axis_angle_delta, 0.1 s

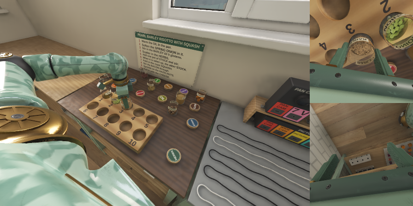R 29 -605 729, 0 -1 -100, -1 100 -1, 110. L 386 440 892, 1 0 -100, 60 80 0, 55. Base. Head 40 45. Camera 155 52 1311, 54 45 -71, 64 -77 0

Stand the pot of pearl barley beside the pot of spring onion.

right position: 0.0 0.0 0.0
left position: 0.0 0.1 0.0; rotation: 0.72 0.68 0.15 0.2; gripper: 4.0
base: 0.0 0.0 0.0
